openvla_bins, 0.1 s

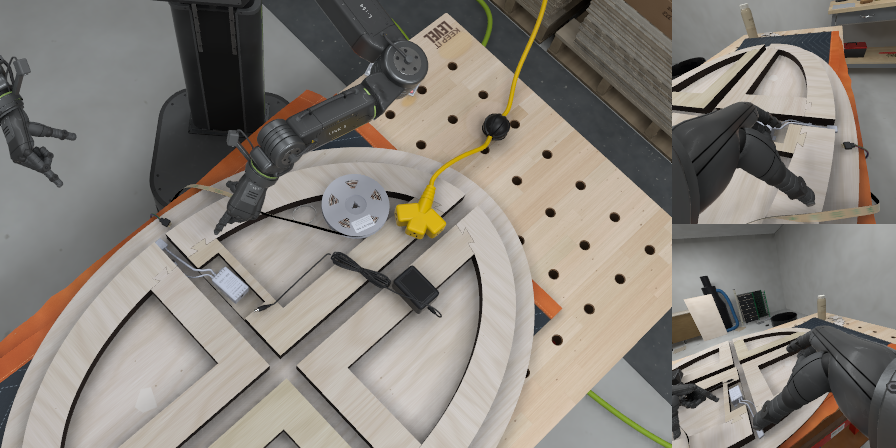R -474 -113 1452, 75 39 54, -7 86 -51, 61, tips 13 -11 103, 13 89 104, 5 37 62, -9 34 56, -18 32 50. L -220 -32 1631, -51 16 84, 20 -93 30, 61, tips 13 11 103, 13 -89 104, 5 -37 62, -8 -33 56, -18 -32 50. Camera 1643, 6 -38 -92

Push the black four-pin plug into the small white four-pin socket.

128 128 128 128 128 128 192 128 128 128 128 128 128 128 128 128 128 128 128 128 128 128 117 128 131 119 142 134 192 128 128 128 128 128 128 128 128 128 128 128 128 128 128 128
